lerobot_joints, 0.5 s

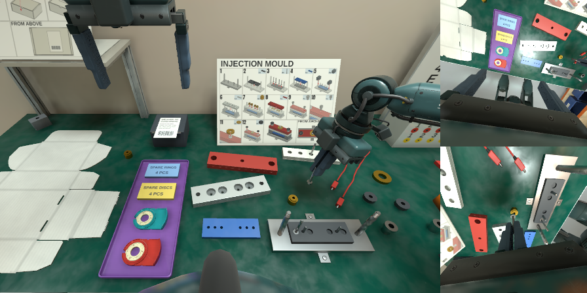R joints 99 56 -108 100 -74 73 -66, 453 -243 132, -6 22 -97, -96 -28 0, 5. L joints 133 31 -102 96 -53 97 -116, 401 111 393, 0 0 -100, 0 -100 0, 110. Torso joints 373. Base. Head 0 43. Camera 112 0 527, 73 0 -68, 0 -100 0
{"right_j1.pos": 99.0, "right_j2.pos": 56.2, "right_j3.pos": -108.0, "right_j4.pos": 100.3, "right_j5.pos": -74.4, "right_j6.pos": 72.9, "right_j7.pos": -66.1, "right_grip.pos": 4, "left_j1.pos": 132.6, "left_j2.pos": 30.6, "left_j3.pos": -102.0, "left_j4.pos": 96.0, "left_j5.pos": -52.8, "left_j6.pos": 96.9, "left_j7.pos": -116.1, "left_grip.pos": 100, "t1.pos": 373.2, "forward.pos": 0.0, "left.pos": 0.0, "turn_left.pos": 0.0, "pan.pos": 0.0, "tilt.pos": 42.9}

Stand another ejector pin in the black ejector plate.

{"right_j1.pos": 95.3, "right_j2.pos": 65.9, "right_j3.pos": -109.9, "right_j4.pos": 119.4, "right_j5.pos": -82.1, "right_j6.pos": 71.0, "right_j7.pos": -69.9, "right_grip.pos": 0, "left_j1.pos": 132.6, "left_j2.pos": 30.6, "left_j3.pos": -102.0, "left_j4.pos": 95.9, "left_j5.pos": -52.8, "left_j6.pos": 97.0, "left_j7.pos": -116.2, "left_grip.pos": 100, "t1.pos": 373.1, "forward.pos": 0.0, "left.pos": 0.0, "turn_left.pos": 0.0, "pan.pos": 0.0, "tilt.pos": 42.9}
